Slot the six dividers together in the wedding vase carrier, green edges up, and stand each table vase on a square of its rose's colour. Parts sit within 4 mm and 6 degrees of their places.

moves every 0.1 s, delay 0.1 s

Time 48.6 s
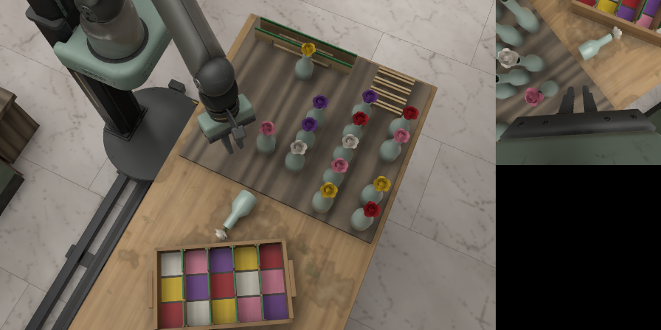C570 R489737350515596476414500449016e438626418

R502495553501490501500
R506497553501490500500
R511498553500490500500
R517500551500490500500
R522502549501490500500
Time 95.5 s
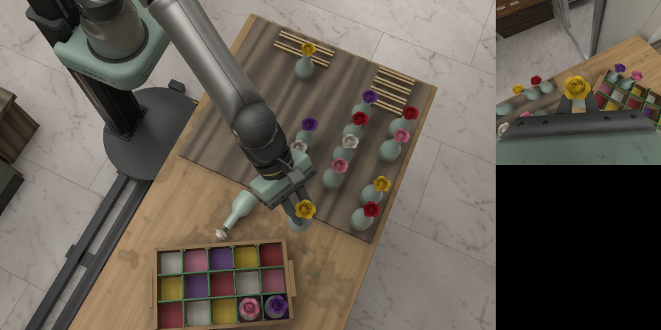C570 R523711298542575448422500437021e446636396

R469469465499507500500
R468469466499507500500
R467470465500508500500
R467474463500508500500
R466481462500508500500
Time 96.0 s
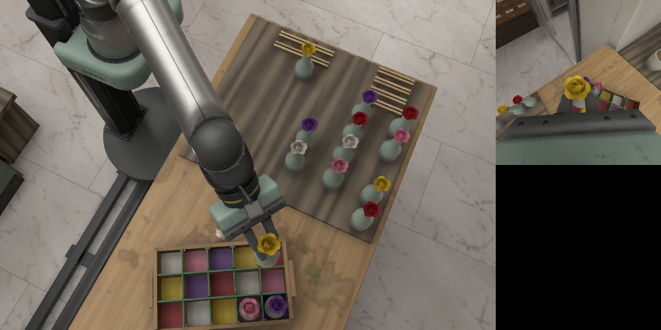C570 R505694279534575443414500448021e441636391

R464495462500509500500
R466511463499509500500
R475530471499507500500
R483544481499505500500
R490552491500504500500
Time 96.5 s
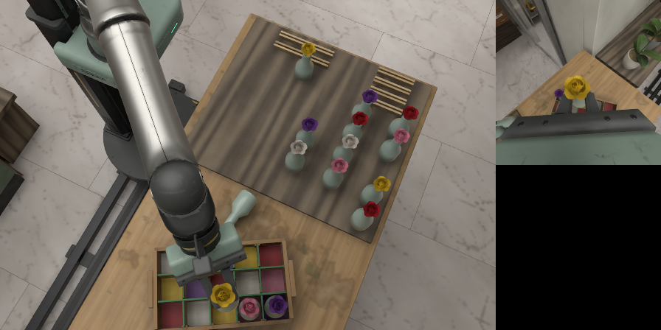C570 R487695260525575438408500462021e440643380

R495555496500503500500
R499554499
R500552501500501500500
R500542501
R500529501500501500500
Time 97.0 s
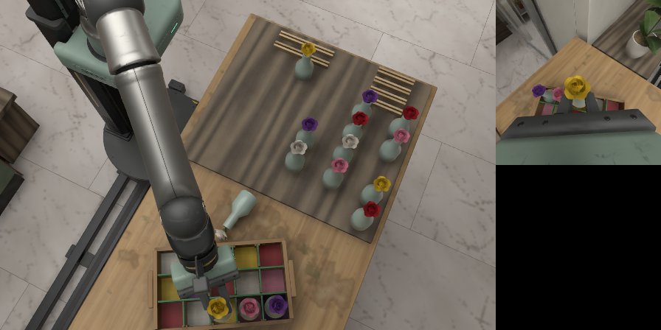C570 R484725257522574437406500467021e443649374

R499515501
R500504500
R500500500
hold
hold
R500501501
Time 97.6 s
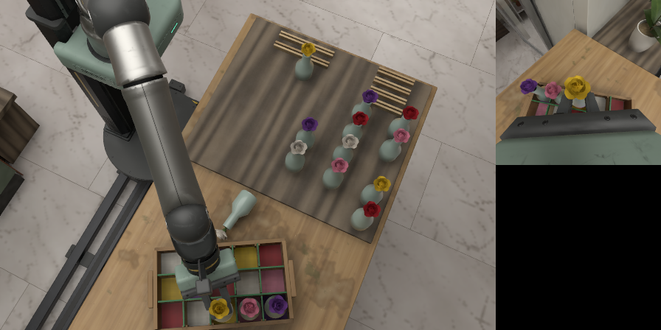C570 R484733257522574437405500468021e444652372

R501504501
R501509500
R500515500
R500521500
R500524501
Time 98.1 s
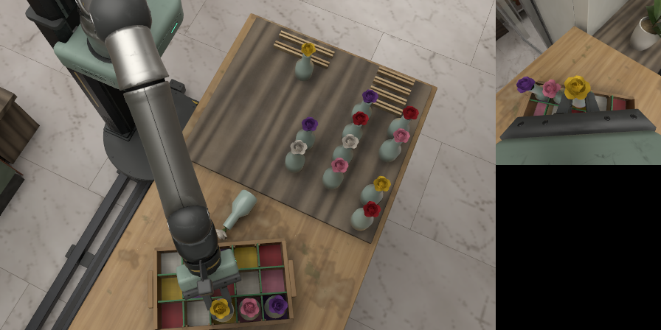C570 R484737257522574437405500468021e445653371

R500521500
R500515500
R500510500
R500506500
R499502500
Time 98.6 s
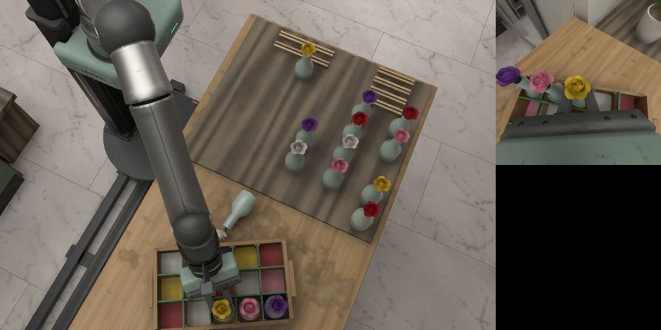C570 R484747257522574437405500467021e446657368

hold
hold
R500501500500500500521
hold
hold
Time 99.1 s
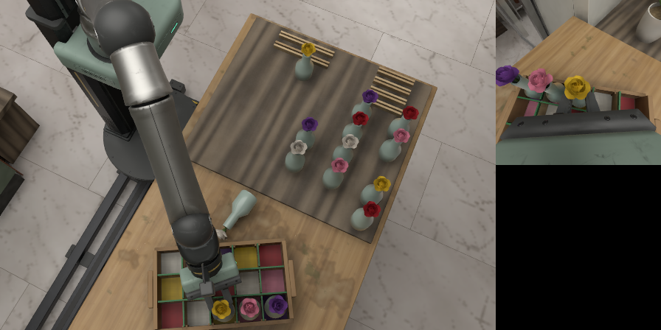C570 R484748257522574437405500468035e446657367

hold
hold
hold
R497491508
R495481517500499500500
R495475525500497500500
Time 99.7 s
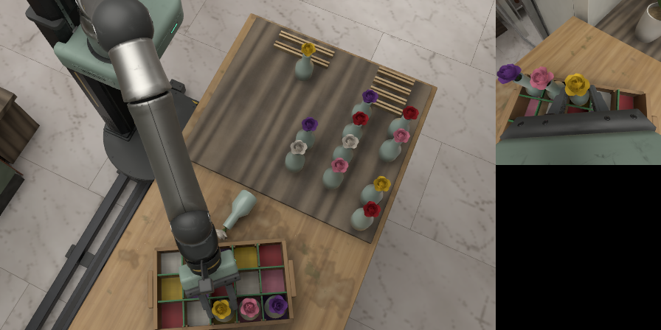C570 R483745260522574437405500467042e445656369

R497476530500494501500
R502478538500490500500
R507480546500487500500
R511485550500485500500
R515489551501484500500
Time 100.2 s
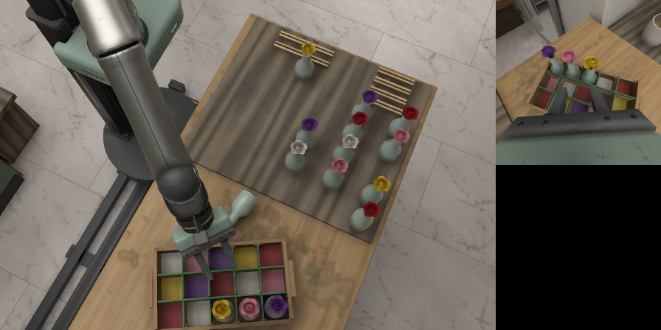C570 R485733280532574441412500452042e434640381

R516492551501485500500
R518494552500485500500
R519496552500484500500
R519497551501484500500
R520497551501484500500
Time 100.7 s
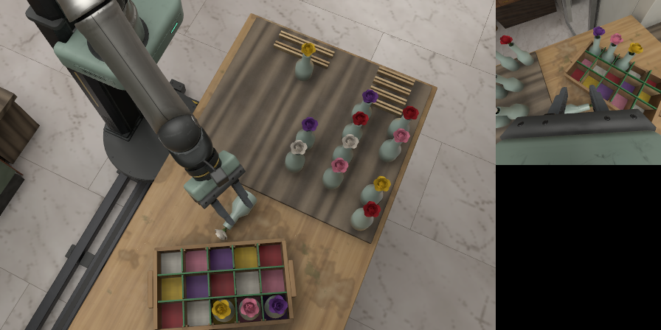C570 R494730309548574453430499428042e420631390

R520498551501484500500
R520499551501484500500
R521500551501484500500
R523502550500484500500
R523504546500485499500
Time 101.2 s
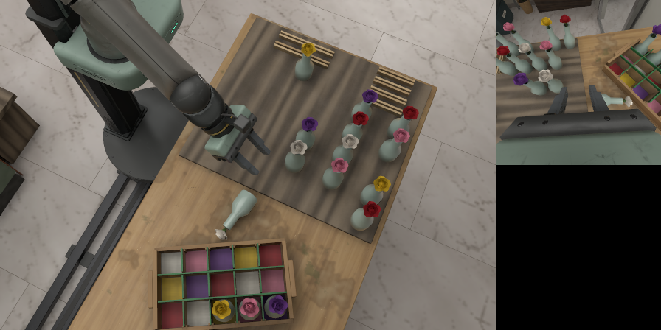C570 R505729337559575469454500411042e412629395

R521507533501488499500
R516509520501492500500
R510506509
R503502503500499500500
hold
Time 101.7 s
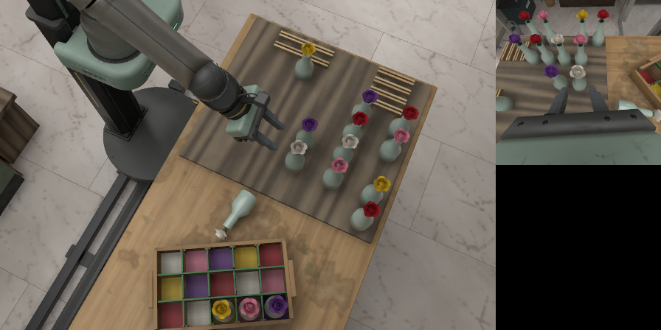C570 R514732350563574479469500405042e413630391

hold
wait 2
R500500499
hold
R500499499
hold
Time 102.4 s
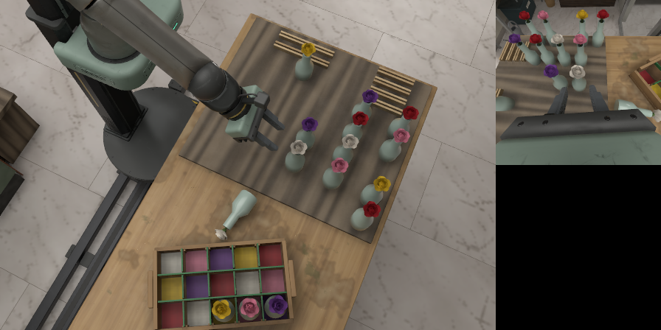C570 R514732350564574479469500405042e413630391

hold
hold
R510513497
R520525494
R524529493
R522526494
